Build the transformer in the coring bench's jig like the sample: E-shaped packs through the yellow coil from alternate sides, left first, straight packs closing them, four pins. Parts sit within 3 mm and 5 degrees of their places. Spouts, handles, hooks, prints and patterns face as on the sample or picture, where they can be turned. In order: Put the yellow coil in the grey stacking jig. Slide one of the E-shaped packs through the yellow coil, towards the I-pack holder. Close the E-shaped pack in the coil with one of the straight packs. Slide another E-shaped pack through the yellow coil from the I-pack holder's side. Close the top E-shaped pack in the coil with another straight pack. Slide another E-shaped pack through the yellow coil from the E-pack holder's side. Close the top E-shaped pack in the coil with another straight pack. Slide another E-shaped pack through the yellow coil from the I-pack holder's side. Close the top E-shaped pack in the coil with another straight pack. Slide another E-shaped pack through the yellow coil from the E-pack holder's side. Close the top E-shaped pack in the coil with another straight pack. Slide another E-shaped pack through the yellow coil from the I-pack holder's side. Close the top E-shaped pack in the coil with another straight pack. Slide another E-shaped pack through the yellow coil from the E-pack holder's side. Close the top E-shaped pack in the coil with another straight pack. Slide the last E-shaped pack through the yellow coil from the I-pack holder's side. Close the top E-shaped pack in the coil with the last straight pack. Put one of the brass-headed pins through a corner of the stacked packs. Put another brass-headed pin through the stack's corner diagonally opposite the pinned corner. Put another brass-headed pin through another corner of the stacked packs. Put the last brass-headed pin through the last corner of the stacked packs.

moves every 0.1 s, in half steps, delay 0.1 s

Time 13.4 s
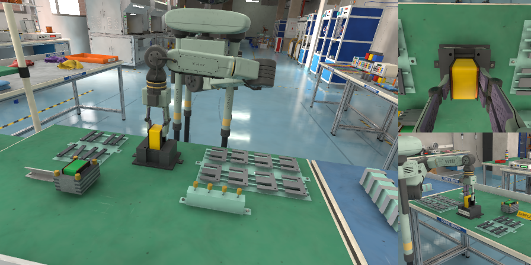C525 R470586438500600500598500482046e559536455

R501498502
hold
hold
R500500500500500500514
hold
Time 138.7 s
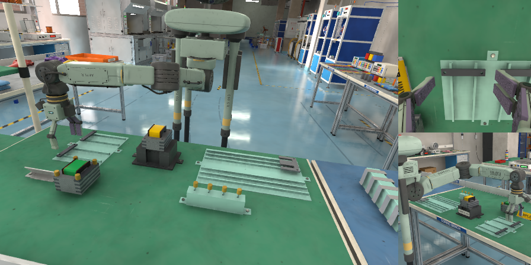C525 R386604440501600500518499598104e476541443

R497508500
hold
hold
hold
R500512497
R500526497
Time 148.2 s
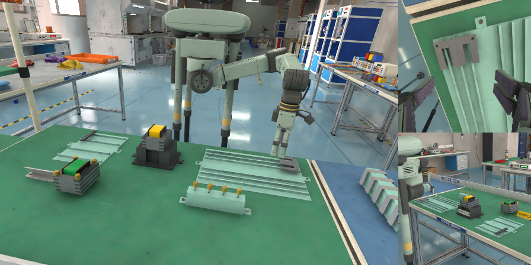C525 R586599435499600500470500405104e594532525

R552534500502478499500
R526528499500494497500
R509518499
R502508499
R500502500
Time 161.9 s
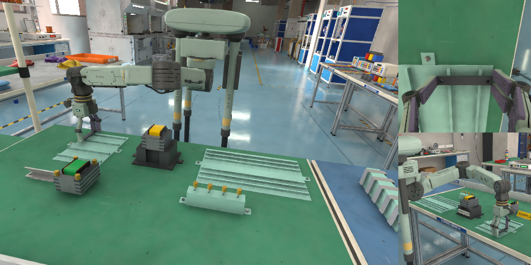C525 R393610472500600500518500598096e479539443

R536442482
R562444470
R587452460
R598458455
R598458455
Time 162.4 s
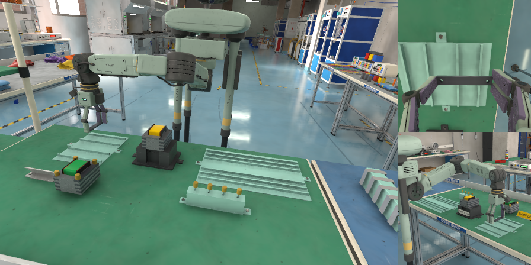C525 R408596465499600500518500598096e498531440

R598458455
R598458455
R598460455e603496513
R600460454e602500518
R599464456
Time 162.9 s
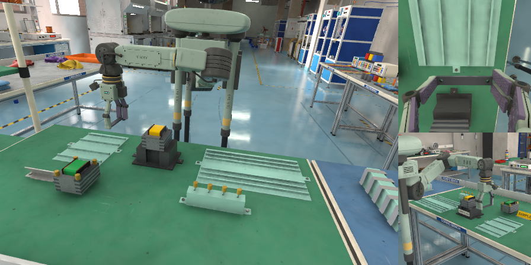C525 R433586453499600500518500598096e526529443

R602468457
R607474461
R611482463
R609490467
R612496467
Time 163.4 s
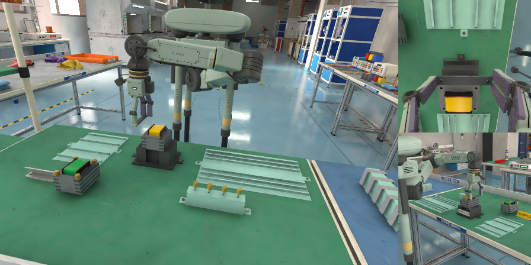C525 R461579442499600500518500598096e553532453

R605500472
R596506473
R563518482
R530528491
R499530498
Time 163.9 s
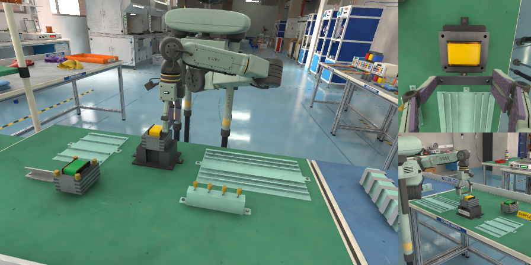C525 R483582436500600500518500598096e568538463

R482524503
R481514504
R488506501
hold
hold
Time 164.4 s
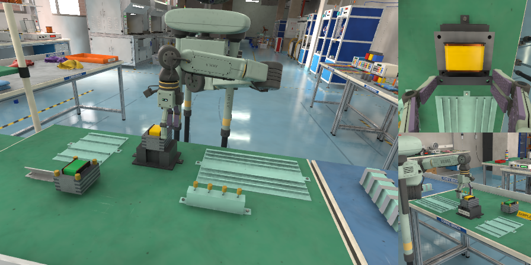C525 R481585436500600500518500598096e566539461

hold
R494502502
R490504503
R491506501
R496508501
R498508501
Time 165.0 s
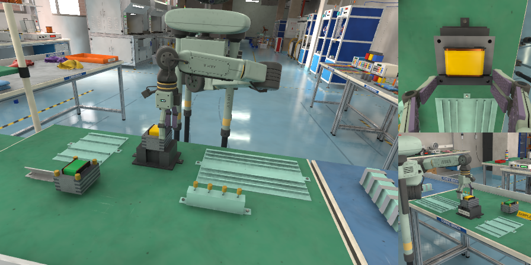C525 R479586436500600500518500598096e565539460

R500508500
hold
R500504500
hold
hold
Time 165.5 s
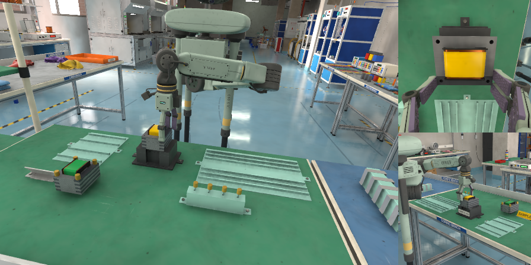C525 R479588437500600500518500598096e565540459

hold
R500500500500500500510
R500500500500500500508
hold
hold
hold
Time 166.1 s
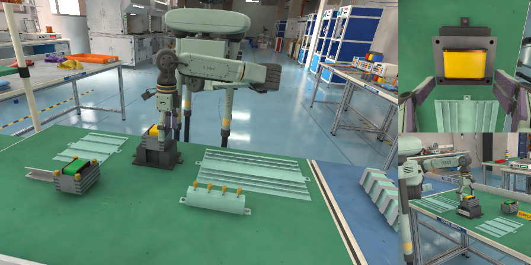C525 R479588437500600500518500598104e565540459

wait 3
R501488502
R500474500
R503460493
R508456484500502500500
R521470460500508500500
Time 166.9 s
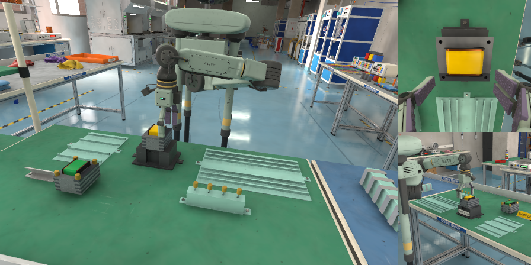C525 R479582436500600500518500598104e565537460

R532488435500514500500e505482511
R540500415500522500500e504486509
R546500406500528500500
R550500401500530500500
R550502401499530498500e491500491
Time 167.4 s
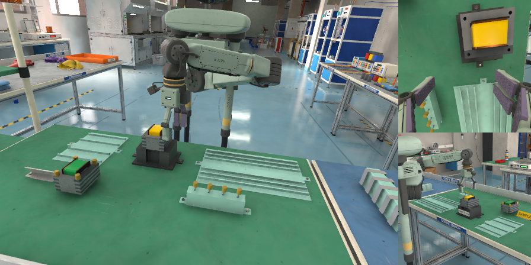C525 R489579417499600501535499594104e565537460

R550504401497532500500e487488492
R550502401497532500500e481492487
R547504400497530500500
R545508404497526500500
R537526422497520500500
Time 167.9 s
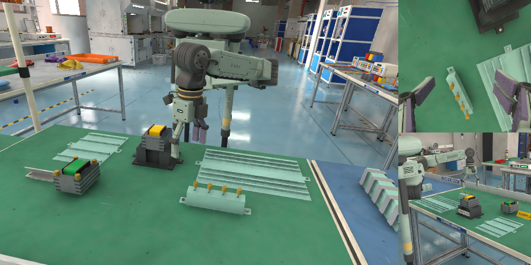C525 R501580391499600501559500581104e560537456

R527540444
R514542471497504500500
R503532488
R500518497
hold
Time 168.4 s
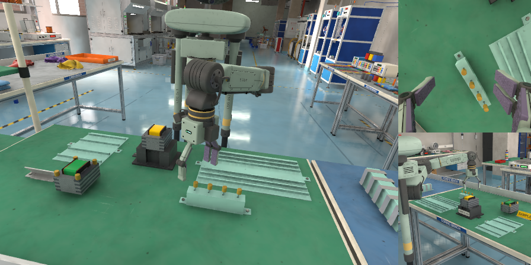C525 R506588380499600500565500576104e558541453

R498502501
hold
hold
hold
R500508500500500500460
R500518500500500500460
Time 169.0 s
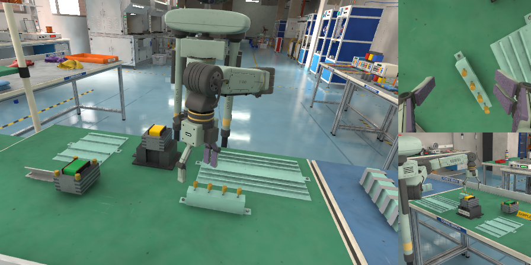C525 R506590381500600500565501576101e558542453

R500532500502500499460
R499536498500500500460
R499528498500500500460
R500516500500500500460
R498508501500500500460
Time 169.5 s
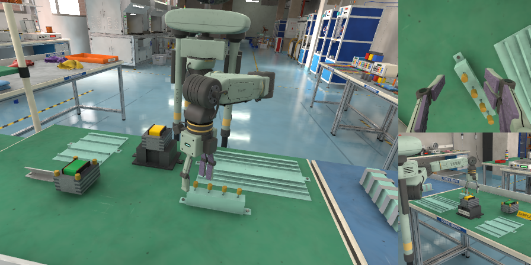C525 R506596380500600500565500576059e559545453

R500504500500500500460
R500502500500500500468
hold
hold
hold
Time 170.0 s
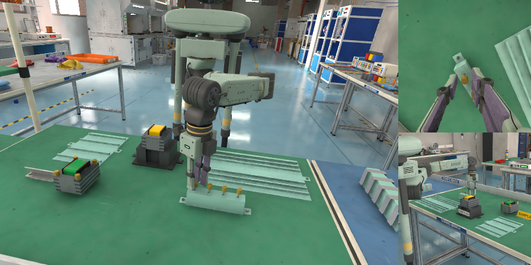C525 R506597380500600500565500576022e559545453

R500500500500500500486
hold
hold
hold
hold
